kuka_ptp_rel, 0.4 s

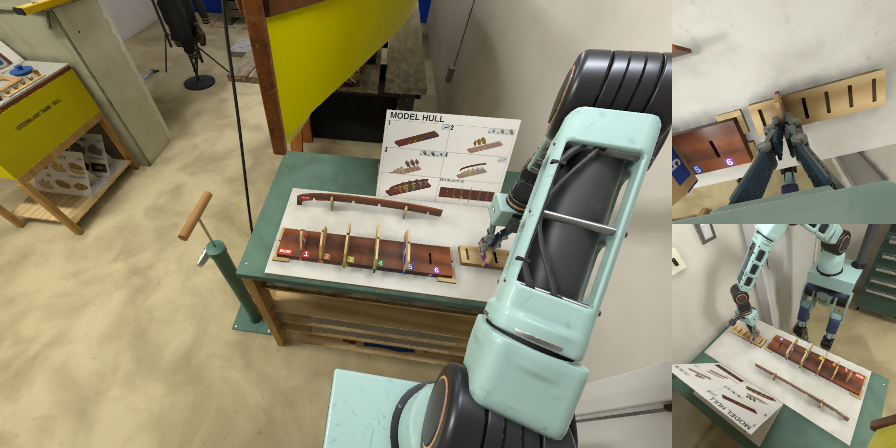R joints 16 51 -10 92 13 38 -33, 524 -216 82, 0 0 -100, 1 -100 0, 5. Torso joints 423. Base. Head 9 52. Camera -5 147 773, 61 10 -78, 15 -99 0

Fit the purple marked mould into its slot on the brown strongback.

PTP_REL {A1 -1.85, A2 -5.23, A3 -0.79, A4 2.69, A5 -0.84, A6 2.53, A7 1.59}
GRIP(0.0)
